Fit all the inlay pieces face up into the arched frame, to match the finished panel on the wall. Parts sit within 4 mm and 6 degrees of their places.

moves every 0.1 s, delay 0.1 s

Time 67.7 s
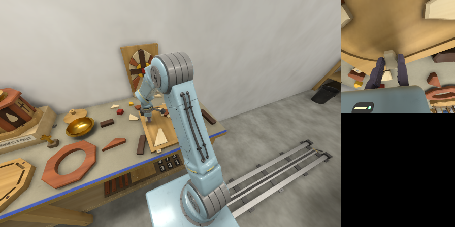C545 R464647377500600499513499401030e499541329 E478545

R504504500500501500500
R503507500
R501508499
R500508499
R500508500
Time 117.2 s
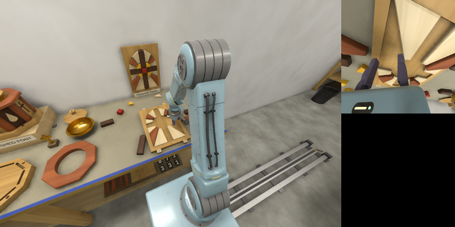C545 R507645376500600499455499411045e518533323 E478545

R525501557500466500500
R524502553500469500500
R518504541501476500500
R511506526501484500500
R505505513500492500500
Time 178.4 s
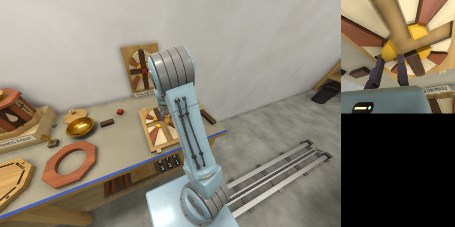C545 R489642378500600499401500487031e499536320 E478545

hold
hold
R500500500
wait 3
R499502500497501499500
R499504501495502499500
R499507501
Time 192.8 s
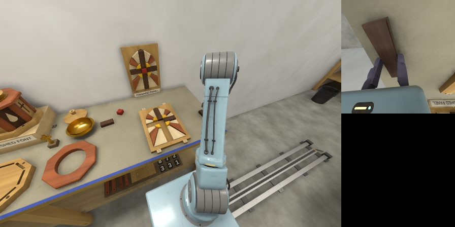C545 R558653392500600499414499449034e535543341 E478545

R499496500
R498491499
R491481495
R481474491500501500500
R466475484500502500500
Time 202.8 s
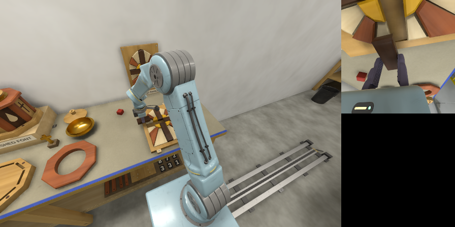C545 R460641370499600500540500408034e499538324 E478545

R526504498500501499500
R513503499
R505502500
hold
hold
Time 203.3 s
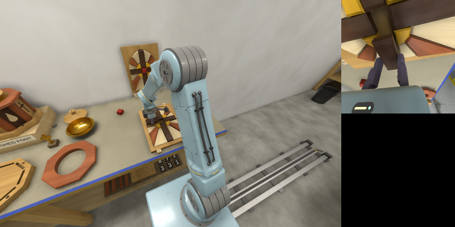C545 R470642370500600500539500408034e506535323 E478545

hold
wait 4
R501502500499500500500
R501504500
R501505501499500500500
R500506500
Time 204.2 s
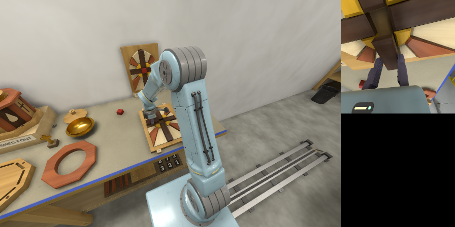C545 R470643370500600499539499408034e505536324 E478545

R500506500
R500506500
R500506500
R500507500
R500507500
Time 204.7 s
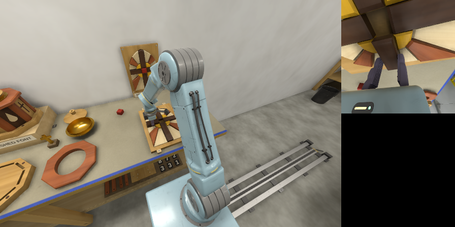C545 R470647370500600498539498408034e504537326 E478545

R500506500
R500504500
R500503499
R499502499
R499501499500500500510
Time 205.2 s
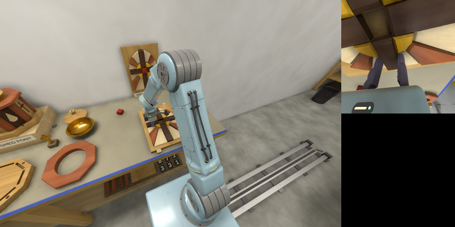C545 R470650370500600498539498408034e504538327 E478545

R500501500500500500507
R500500500
R500500500
hold
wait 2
R500497499
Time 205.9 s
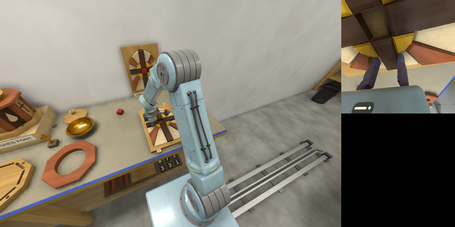C545 R470650370500600498539498408041e503538328 E478545

R500493499
R498488500500501500500
R493485504500502500507
R480488509500505500500
R467495515500509500500
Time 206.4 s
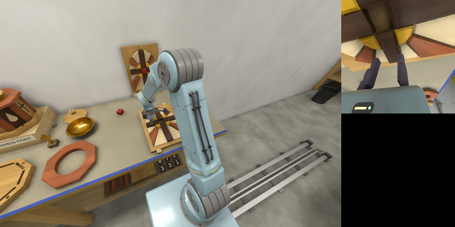C545 R468644371500600498536498407043e504537325 E478545

R455499521500512500500
R448500525500515500500
R444500526501516500500
R442500527501516500500
R445500526500515500500
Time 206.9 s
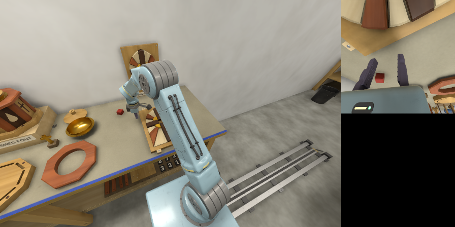C545 R441643383500600499511499401048e489547332 E478545

R447501525500515500500
R452501522501513500500
R457500520501511501500
R464501518501510501500
R473504514501508500500
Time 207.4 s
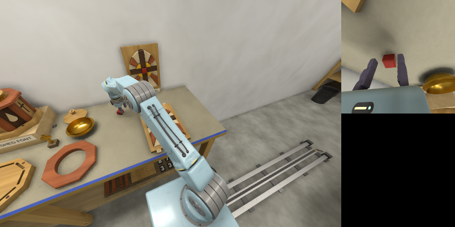C545 R414644395500600499486499401048e470569339 E478545

R481503509500505500500
R491502504
R498501502
hold
hold
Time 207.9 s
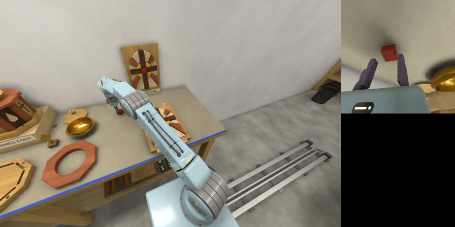C545 R408645398500600499480499402048e464581342 E478545

R500500500
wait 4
R498502501
R496504502
R495506503
R495508503
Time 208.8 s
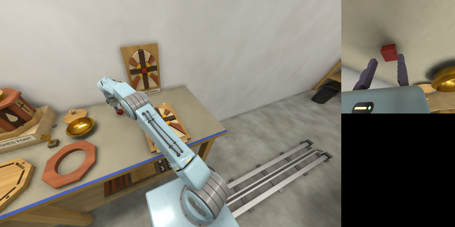C545 R407646399500600499480499402048e463583342 E478545

R497510502
R499510500
R500507500
R500504500500501500460
R500501500500501500460
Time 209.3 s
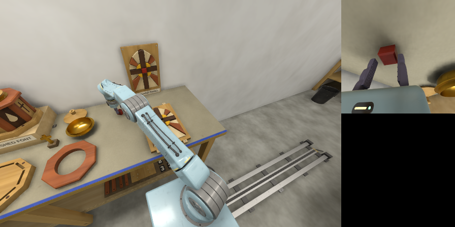C545 R405650400500600499480499402048e462587343 E478545

R500500500501500500460
R500500500500500500463
R500500500500500500500
hold
hold
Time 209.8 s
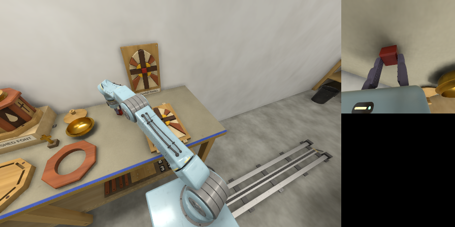C545 R406651400500600499479499402034e462587343 E478545

R500496500
R502491499
R510482497500504500500
R519475494500508500500
R530476491500511500500
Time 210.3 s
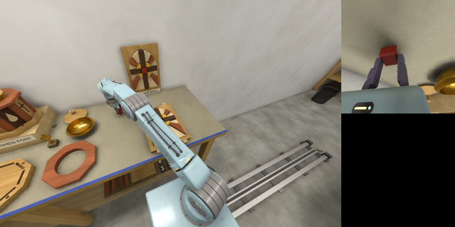C545 R407647399500600499477499403034e464582342 E478545

R538483489500514500500
R543490488500516500500e523456483
R550495485500519500500e524457481
R555498483499520500500e526461481
R558500483499521500500e527465482
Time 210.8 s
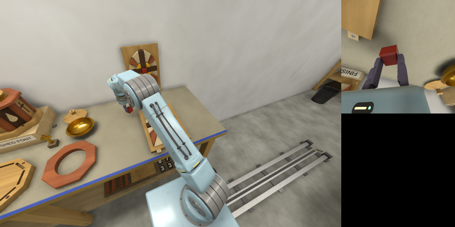C545 R429639393500600500451500413034e476558334 E478545

R561500483500523499500
R562500482500523499500
R560500481499522499500
R556501483499521499500
R550501485500519499500
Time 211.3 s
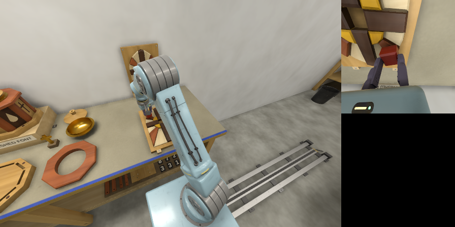C545 R461639383500600499419499441034e491541324 E478545

R537503489500514500500
R524504493500509500500
R511503498
R503501499
hold
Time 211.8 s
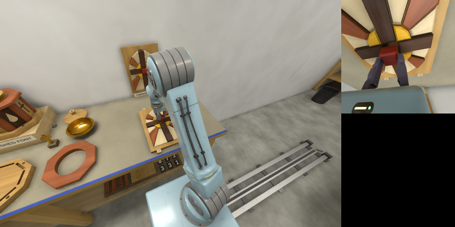C545 R479640378500600500408500461034e498536320 E478545

hold
hold
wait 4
R500502500500501500500
R499504500
R499506499
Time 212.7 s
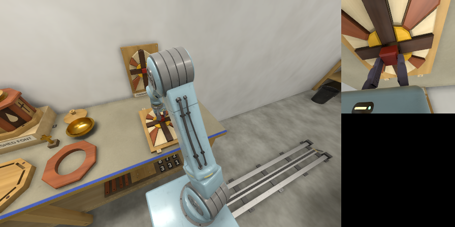C545 R479641378500600500408500462034e498536320 E478545

R500506499
R500507500
R500507500
R500507500500500499500
R500506500
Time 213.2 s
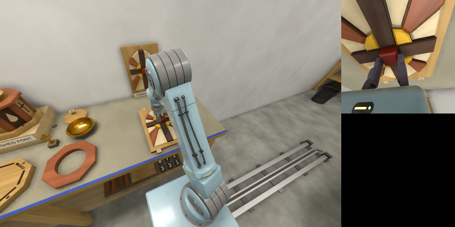C545 R479645378500600499408500462034e496538322 E478545

R500506500500500500500
R500506500
R500505500
R500503500
R500502500
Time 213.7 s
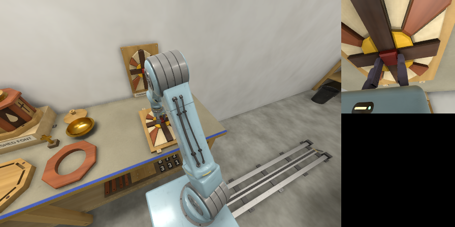C545 R479648378500600499408500462034e496539323 E478545

R500501500500500500510
R500500500500500500507
hold
hold
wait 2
R499495500
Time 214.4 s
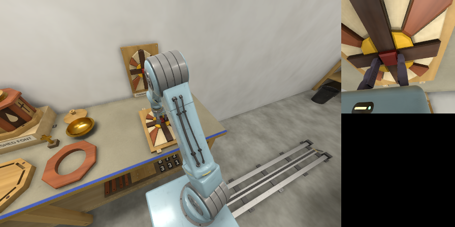C545 R479648378500600499408500462041e496539324 E478545

R499488498500500500531
R501476492
R504466486
R507460475
R510460466
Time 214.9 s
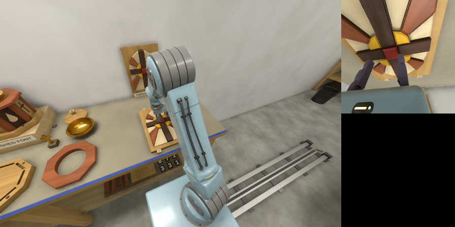C545 R479638375500600500408500462063e499534317 E478545

R511466462
R510473463500500500500
R508484471
R505495481
R502500491
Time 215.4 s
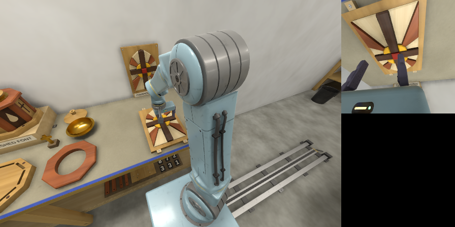C545 R485622357500600500408500462072e513524297 E478545

hold
hold
hold
hold
hold
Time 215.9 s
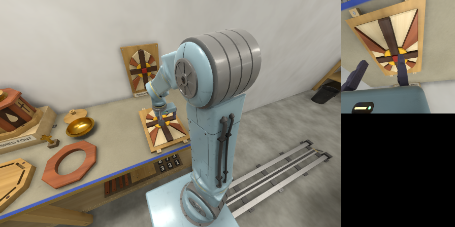C545 R485622354500600500408500462072e515523295 E478545

hold
hold
hold
hold
hold
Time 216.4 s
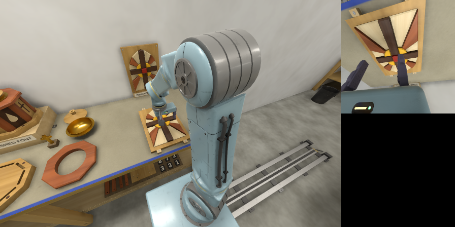C545 R485622354500600500408500462072e515523295 E478545

hold
hold
hold
hold
hold
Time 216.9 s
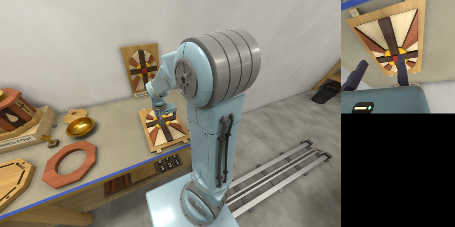C545 R485622354500600500408500462072e515523295 E478545

done
